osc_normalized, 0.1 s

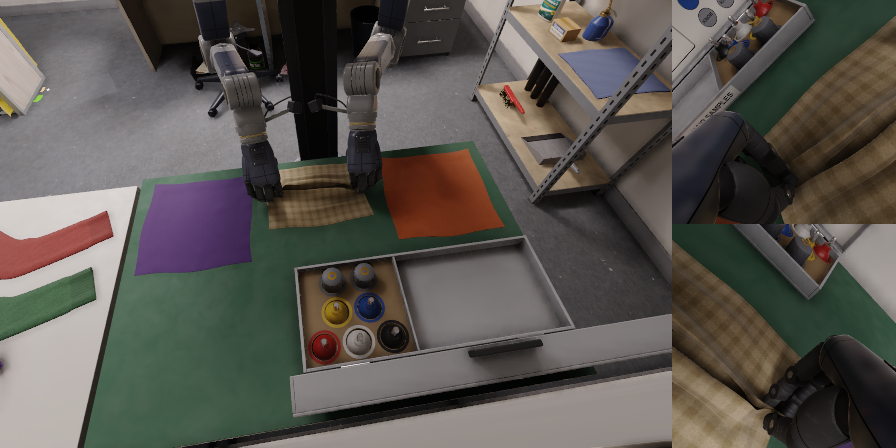R 410 -143 20, 1 -1 -100, 99 13 0, 0, tips 17 32 124, 26 47 124, 3 48 126, -12 47 122, -27 49 109. L 408 54 19, 1 1 -100, -99 12 0, 0, tips 11 -42 122, 17 -48 125, 4 -58 124, -13 -48 121, -28 -50 109. Base. Camera 904 -60 638, -53 7 -84, 14 99 -1

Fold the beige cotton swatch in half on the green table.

[-0.001, 0.003, 0.029, 0.000, 0.000, 0.000, 1.00, 0.000, 0.000, 0.000, 0.000, 0.000, 0.000, 0.000, 0.000, 0.000, 0.000, 0.000, 0.000, 0.000, 0.000, 0.000, -0.002, -0.004, 0.028, 0.000, 0.000, 0.000, 1.00, 0.000, 0.000, 0.000, 0.000, 0.000, 0.000, 0.000, 0.000, 0.000, 0.000, 0.000, 0.000, 0.000, 0.000, 0.000, 0.000, 0.000, 0.000]
